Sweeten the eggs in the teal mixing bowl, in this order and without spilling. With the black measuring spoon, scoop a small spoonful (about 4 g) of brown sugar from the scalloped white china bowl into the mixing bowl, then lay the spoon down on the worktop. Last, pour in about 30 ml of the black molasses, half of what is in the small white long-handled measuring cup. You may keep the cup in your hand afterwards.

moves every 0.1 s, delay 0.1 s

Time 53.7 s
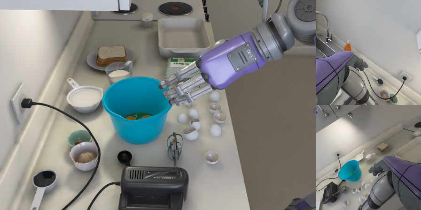C538 R594596495467557425419524554096t515488623i521606624m504606625r487607622e686609541 L518587384449564557569490572096t515512623i521394624m504394625r487393622e603581319

hold
Lm500502500
Li498500500m500519499r500511501
Li496500500m500544485r500542494
Li495500500m502554462r502563467
Lm502540457r503549448
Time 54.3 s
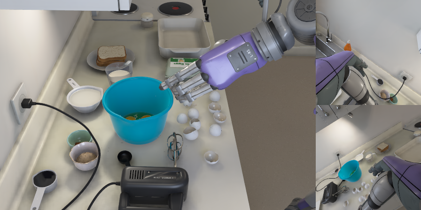C538 R594596495467557425419524554096t515488623i521606624m504606625r487607622e686609541 L518587384449564557568490572080t515512623i517394624m504440608r488439612e603581319

Li498500500m502516470r502522457
Lr501502478
Lm500501494r500500492
Li500501500m500500496
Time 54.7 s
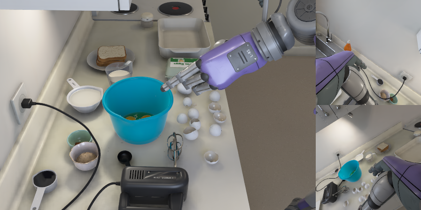C538 R594596495467557425419524554096t515488623i521606624m504606625r487607622e686609541 L518587384449564557568490572072t515512623i515395624m506456578r490460569e603581319

L498503500499501500500t500494501i500506501m500500497
L495508501498502499500t500489501i500511501e492506499
L488516502496504498500t500488501i500514501e482513497
L480525504494507498500t500487500i500514500e478513498
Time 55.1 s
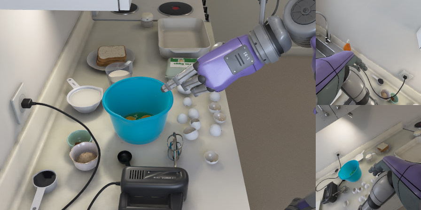C538 R594596495467557425419524554096t515488623i521606624m504606625r487607622e686609541 L516591384452566557570491570055t515502624i515407625m506456575r490460566e600584319

L474534506492509498500t500488500i500513500e479507499
L472540508491511497500t500487500i500513500
L473543512491511496500t500487500i500512500
L474545517491510496500t500489500i500512500
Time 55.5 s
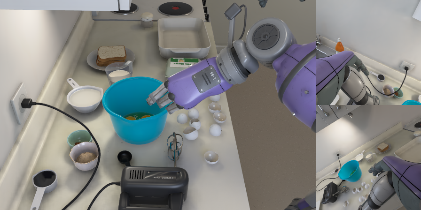C538 R594595495466557425419524554096t515488623i521606624m504606625r487607622e686609541 L506604387461574555579495561034t515488624i515422625m506456575r490460566e593585319

L477545522491510497500t500491500i500511500
L479546525491510498500t500491500i500504500
L480547524492509498500t500492500i500504500
L479547521492509497500t500494499i500508498m500500499r500499499
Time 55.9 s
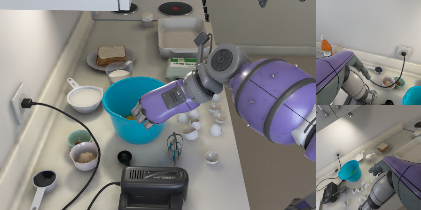C538 R594596495466557425419524554096t515488623i521606624m504606625r487607622e686609541 L498623395472582550587499550017t515476624i516432625m506456574r490460566e579584322

L478547517492509497500t500499500i500502500m500500499r500499500
L477549514492509497500t500497499i500502499
L478547511493508498500t501487497i501510497m500500498r500500498
L479542509494507498500t500499500i499499500m500500501r500501500
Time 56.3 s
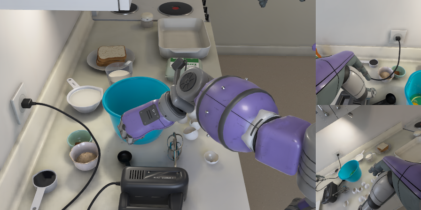C538 R594596495467557425419524554096t515488623i521606624m504606625r487607622e686609541 L488645403483589543593500537006t516469623i516439624m506456573r490459566e560588329

L484532506495506498500t500497500i500502500m500500501r500500499
L489521504496504499500t499506502i499493502r500500501
L495512502
hold
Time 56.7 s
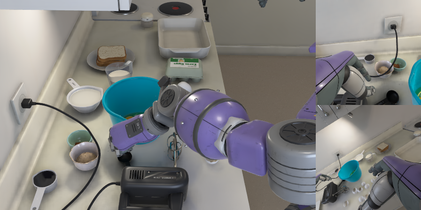C538 R594596495467557425419524554096t515488623i521606624m504606625r487607622e686609541 L483655404488591539595500531007t515469624i516437625m506456574r490460565e554591333

L499500500t500502500
hold
hold
hold
L501502501497500499500
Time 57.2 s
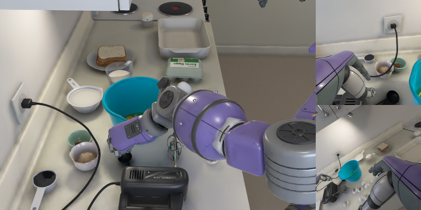C538 R594596495467557425419524554096t515488623i521606624m504606625r487607622e686609541 L483656404487591539595500531011t515472624i515435625m506456574r490460566e554591333

L501506503494499498500
L501511506489498496500
L501514508484498494500
L502516509481498493500
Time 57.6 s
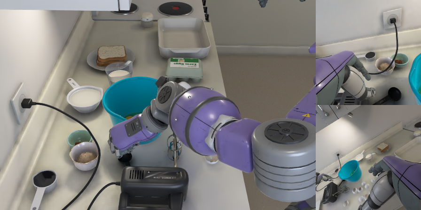C538 R594596495467557425419524554096t515488623i521606624m504606625r487607622e686609541 L483660406491596525594500533011t515472624i515435625m506456574r490460566e548595338

L502517510481498492500
L502518510481497493500
L501518509481497493500
L501521508483498494500
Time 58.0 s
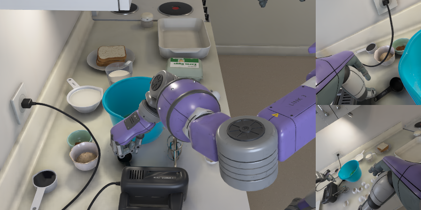C538 R594596495467557425419524554096t515488623i521606624m504606625r487607622e686609541 L484666408500600501593499536011t515472624i515435625m506456574r490460566e540602347

L501522506487499496500
L501527503492499497500
L501527501
L500526500
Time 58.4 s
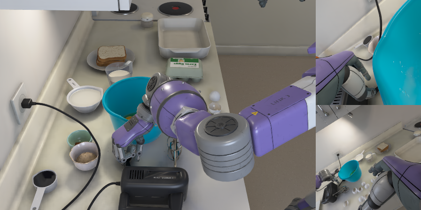C538 R594596495467557425419524554096t515488623i521606624m504606625r487607622e686609541 L485676410506599486592500538011t515472624i515435625m506456574r490460566e534609357

L500521500e498504505
L500516500
L500511501
L500507500
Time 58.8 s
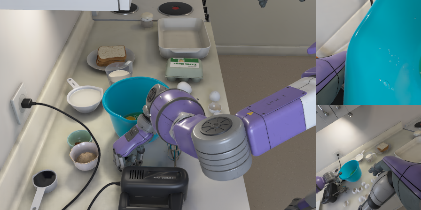C538 R594596495467557425419524554096t515488623i521606624m504606625r487607622e686609541 L485684410506599486592500538011t515472624i515435625m506456574r490460566e533612360

L500504500
hold
hold
Lt500495500i500503500
L500500500
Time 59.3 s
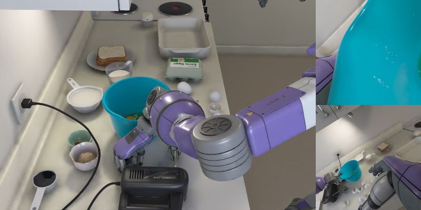C538 R594596495467557425419524554096t515488623i521606624m504606625r487607622e686609541 L485685410506599486592500538010t515471624i515435625m506456574r490460566e533612360

Lt500495500i500504500
L500500500t500495500i500504500
Lt500496500i500504500
Lt500496500i500505500
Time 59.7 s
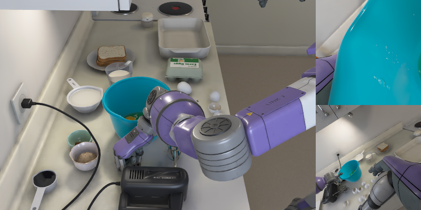C538 R594596495467557425419524554096t515488623i521606624m504606625r487607622e686609541 L485685410506599486592500538003t515466624i515439626m506456574r490460566e533612360

Lt500499499i500502499
Lm500500499r500500499
hold
Li500501500
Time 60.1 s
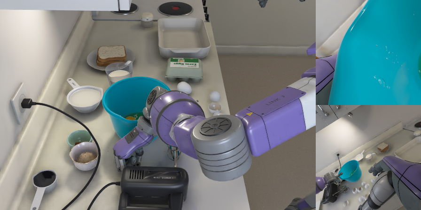C538 R594596495467557425419524554096t515488623i521606624m504606625r487607622e686609541 L485685410506599486592500538002t515465624i516440625m506456574r490460565e533612360

Lm500500499r500500499
hold
L500499500
L500497500
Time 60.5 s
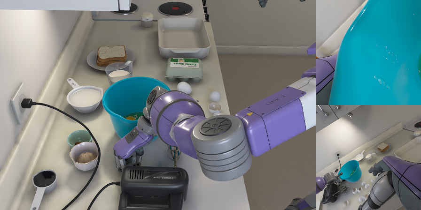C538 R594596495467557425419524554096t515488623i521606624m504606625r487607622e686609541 L485685410506599486592500538003t515466624i515440625m506456573r490460564e533612360

L500494500
L500489500
L500484500
L500479500
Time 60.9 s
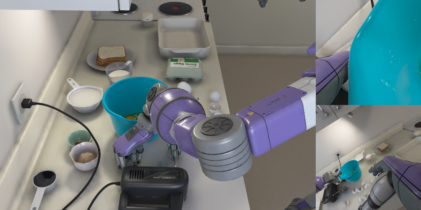C538 R594596495467557425419524554096t515488623i521606624m504606625r487607622e686609541 L485681410506599486592500538003t515465624i515440626m506456573r490460564e533611359

L500475500
L496472499502502500500
L492472497504505501500t501499500
L486473495508508502500
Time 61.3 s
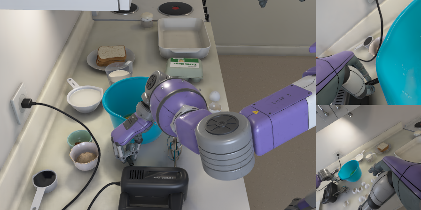C538 R594596495467557425419524554096t515488623i521606624m504606625r487607622e686609541 L484671410506599488593499536003t515465624i515440626m506456573r490460564e533608357

L481476493511511502500
L478477492513513502500
L476477491514514503500t500499500
L476478491514514504500
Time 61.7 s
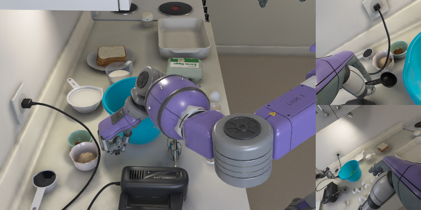C538 R594596495467557425419524554096t515488623i521606624m504606625r487607622e686609541 L476661408502600502598498521003t515466624i515440626m506456573r490460564e538602349

L477479491514513503500
L482483493511510502500
L488489496507506502500
L494495498
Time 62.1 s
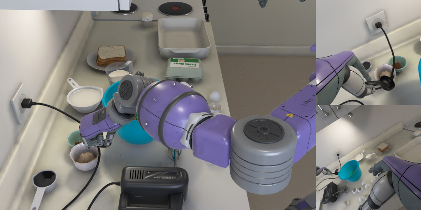C538 R594596495467557425419524554096t515488623i521606624m504606625r487607622e686609541 L468654405500598519600499504003t515466624i515440626m506456573r490460564e544598342

L498498500501501501500
hold
hold
L497500500497500500500t500496499i501503499
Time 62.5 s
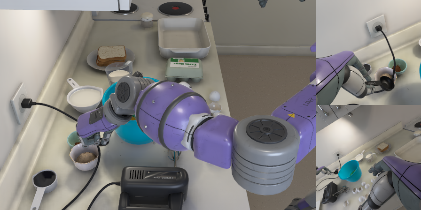C538 R594596495467557425419524554096t515488623i521606624m504606625r487607622e686609541 L467653405499598521600500502003t515466624i515440626m506456573r490460564e544597342

L493499501494499499500t500492498i501507498m500500498r500500499
L488497503489498499500t501487496i502512496m500500497r500500497
L484496504484497499500t501486495i502513495m500500497
L485495506481496500500i502513495m500500497r500500497
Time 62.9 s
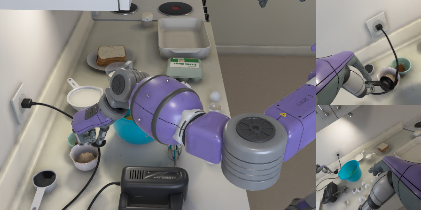C538 R594596495467557425419524554096t515488623i521606624m504606625r487607622e686609541 L463652405500600510600500504001t515464624i516441625m506456570r490460562e541599345

L488496508480496499500m500500497r500500497
L490498510480497499500t501487496m500500497
L492500511481497499500m500500497r500499497
L492502511481497500500e483505537
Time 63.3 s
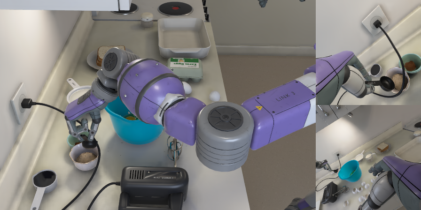C538 R594596495467557425419524554096t515488623i521606624m504606625r487607622e686609541 L458651408502598482600500509000t515464624i516441625m506456567r490459559e532604358

L492505511480496500500m500500497r500499498
L492507511480496500500
L493510511482497499500
L494508509486498499500m500499499r500499499
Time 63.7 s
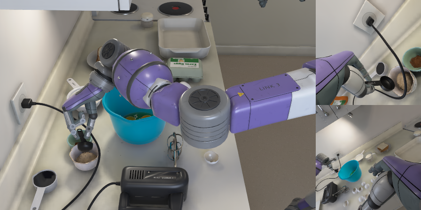C538 R594596495467557425419524554096t515488623i521606624m504606625r487607622e686609541 L455652411504590456599503514001t515464624i516441625m507456564r490458557e526606374

L497506506491499500500
hold
L500501500498500500500
hold
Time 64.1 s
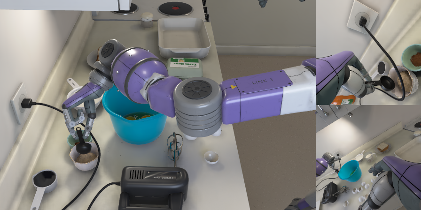C538 R594596495467557425419524554096t515488623i521606624m504606625r487607622e686609541 L454654413505584447599504515001t515464624i516441625m507455563r490457556e524608384

hold
Lt502486496m499501501
Lm499501502
L500500500
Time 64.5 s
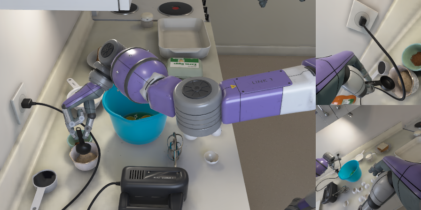C538 R594596495467557425419524554096t515488623i521606624m504606625r487607622e686609541 L454654413505584446599504515000t515464624i516441625m506456564r490457556e524608384

Lm500501501
Lt502487495m500501501
Lm500501501
Lm500501501
hold
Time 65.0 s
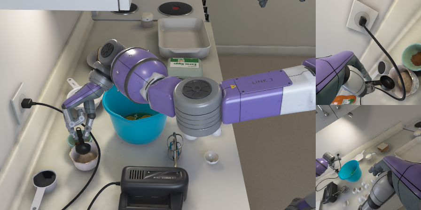C538 R594596495467557425419524554096t515488623i521606624m504606625r487607622e686609541 L454654413505584446599504515000t515464624i516441625m506457565r490457556e524608384

hold
L500503502497500500500
L500507503494500500500
L499512506490500499500
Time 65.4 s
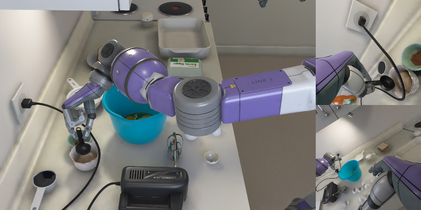C538 R594596495467557425419524554096t515488623i521606624m504606625r487607622e686609541 L454655413505583444599504515000t515464624i516441625m506457566r490457556e524608385

L499515507487499499500e498502528
L499517508486499499500e499501532
L499515507487500500500e500501531
L500513506492500500500e501503523
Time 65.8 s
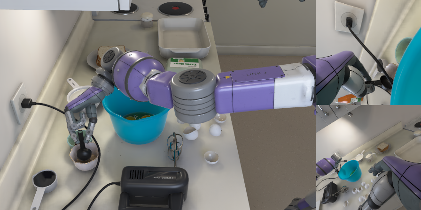C538 R594596495467557425419524554096t515488623i521606624m504606625r487607622e686609541 L454661415507570429599506515000t515464624i516441625m506457566r490457556e524610398

L500510504496500500500e501502514
L500509502499500500500e501501507
L499507503502501500500e500499503
L499505503506500500500
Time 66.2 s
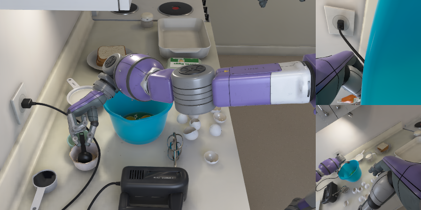C538 R594595495467557425419524554096t515488623i521606624m504606625r487607622e686609541 L454665417507568427599506515000t515464624i516441625m506457566r490457556e524610403

L500505502509500501500
L500504499512500502500
L500503497515500502500
L500501495518500502500
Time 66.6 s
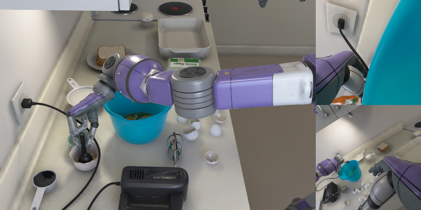C538 R594596495467557425419524554096t515488623i521606624m504606625r487607622e686609541 L453667417505579439599506516000t515464624i516441625m506457566r490457556e523609396

L501501493520500503500
L502501492519500503500
L502502491519500502500
L501502492518500502500
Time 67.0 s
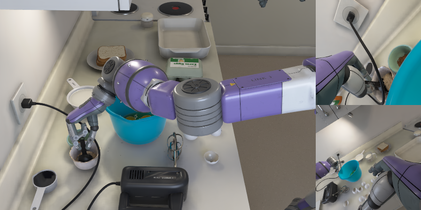C538 R594596495467557425419524554096t515488623i521606624m504606625r487607622e686609541 L454668416502591459598505517000t515464624i516441625m506457566r490457556e524608384

L501503491518500502500
L501504491517500502500
L501504490517500502500
L501504491516500502500
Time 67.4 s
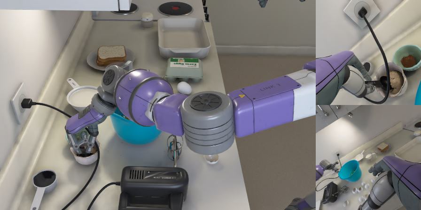C538 R594596495467557425419524554096t515488623i521606624m504606625r487607622e686609541 L454669413499599483598504518000t515464624i516441625m506457566r490457556e527607371

L501503491516500502500
L501503490517500502500
L501503490518500502500
L501503490518500503500
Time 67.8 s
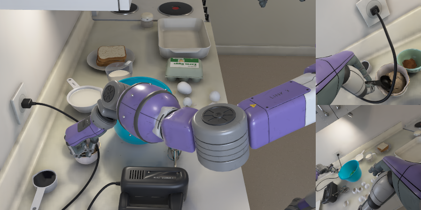C538 R594596495467557425419524554096t515488623i521606624m504606625r487607622e686609541 L455670410496599509598502519000t515464624i516441625m506457566r490457556e533605357

L501503491519500503500
L501503491519500503500
L501503491519500502500
L501503491520500502500
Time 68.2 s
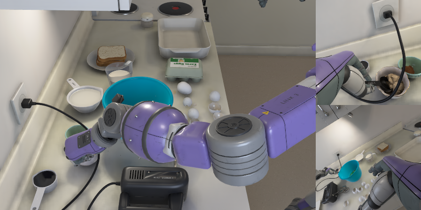C538 R594596495467557425419524554096t515488623i521606624m504606625r487607622e686609541 L455671408492594532598501519000t515464624i516441625m506457566r490457556e537604351

L500502491520500503500
L500502491520500503500
L500502492519500502500
L499501493518500502500
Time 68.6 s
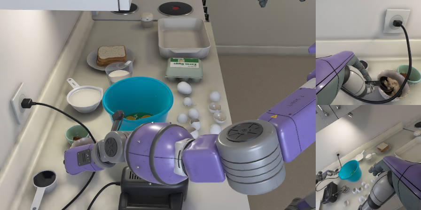C538 R594596495467557425419524554096t515488623i521606624m504606625r487607622e686609541 L455672405489580559598499519000t515464624i516441625m506457566r490457556e542602345

L499499494515500502500
L498498496509500502500
hold
hold
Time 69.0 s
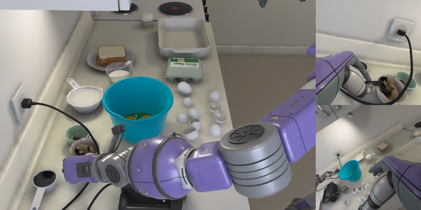C538 R594596495467557425419524554096t515488623i521606624m504606625r487607622e686609541 L454671403487570570598499519000t515464624i516441625m506457566r490457556e542602344

hold
hold
hold
hold
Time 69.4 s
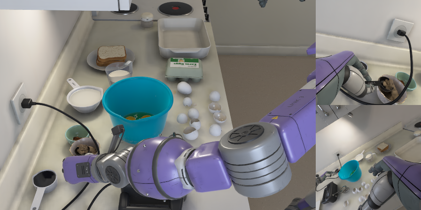C538 R594596495467557425419524554096t515488623i521606624m504606625r487607622e686609541 L454671403487570570598499519000t515464624i516441625m506457566r490457556e542602344

Le500501500
Le500501500
Le500500500
Le500499500
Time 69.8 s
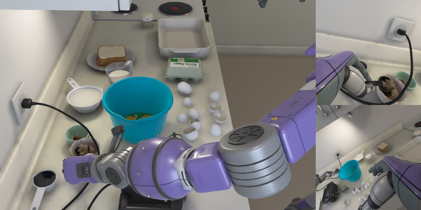C538 R594596495467557425420524554096t515488623i521606624m504606625r487607622e685610542 L454671404488570570598498519000t515464624i516441625m506457566r490457556e542603344

Le500500501
Le500500501
L500500500e500500500
Le500500500
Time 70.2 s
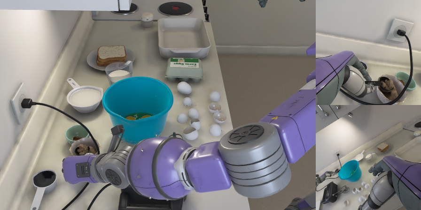C538 R594595495467557425419524554096t515488623i521606624m504606625r487607622e685609541 L454671404488570570598499519000t515464624i516441625m506457566r490457556e542602344

Le507516495
Le509521493
Le512528492
Le516538490
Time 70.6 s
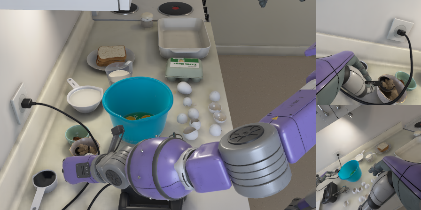C538 R594596495467557425419524554096t515488623i521606624m504606625r487607622e685609541 L454671403488570570598498519000t515464624i516441625m506457566r490457556e542602344

Le521550489
Le514533491
Re500500500 L500499499503500500500e508517494
Re500500500 L499498497510500501500e516535490
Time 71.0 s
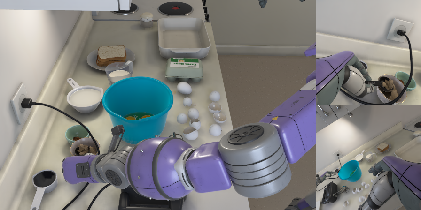C538 R594596495467557425419524554096t515488623i521606624m504606625r487607622e685609541 L454671404488570570598499519000t515464624i516441625m506457566r490457556e542602344

Re500500500 L498497495514500502500e505505495
L498497495515502501500e503509498
Re501498500 L499496497513504500500e501508499
L502497499e503508498
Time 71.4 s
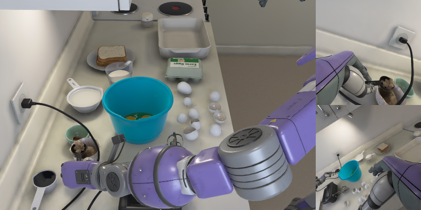C538 R594596495467557425420525554096t515488623i521606624m504606625r487607622e685610542 L453672402484560579598499521000t515464624i516441625m506457566r490457556e542604344

Le506504496
Le505520497
Le506516496
Le506511496
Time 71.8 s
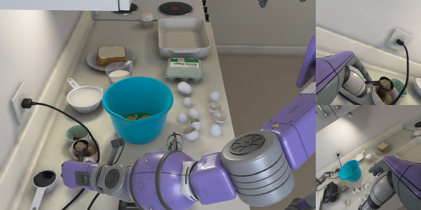C538 R594596495467557425419524554096t515488623i521606624m504606625r487607622e686609541 L454670403487555582598497518000t515464624i516441625m506457566r490457556e544608342

Le503506498
Le501503499
Le500501500
Le500501500
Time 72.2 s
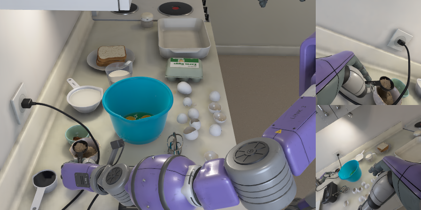C538 R594596495467557425419524554096t515488623i521606624m504606625r487607622e686609541 L454669402486555582598497518000t515464624i516441625m506457566r490457556e545609342

Le517525491
Le517525491
Le517525491
hold
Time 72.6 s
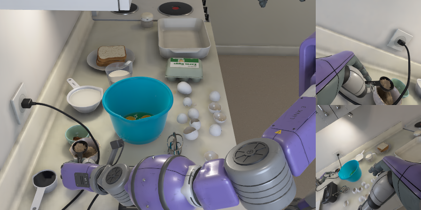C538 R594596495467557425419524554096t515488623i521606624m504606625r487607622e686609541 L454669402486555583598497518000t515464624i516441625m506457566r490457556e545610342

hold
hold
hold
hold
